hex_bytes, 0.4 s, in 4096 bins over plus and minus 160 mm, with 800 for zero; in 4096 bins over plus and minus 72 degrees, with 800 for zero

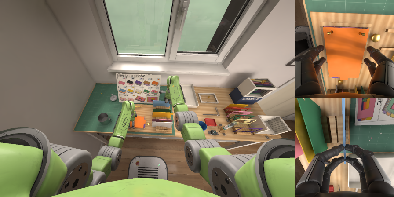R 180 751 500, 0 100 0, 5 0 100, 0, tips 18 -7 145, 18 7 145, -18 7 145, -18 -7 145. L -134 837 344, 0 100 1, 5 -1 100, 108, tips 18 64 147, 18 -61 146, -18 -62 147, -18 63 146. Base. Head 2 55. Camera 882, 0 82 58, 100 0 0

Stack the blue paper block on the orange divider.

8917EE4AE800800800FFF8008008008008008008008008008007F680C82476D5D26F082B8401668008008008007E48008007F0800800800800800800800800800
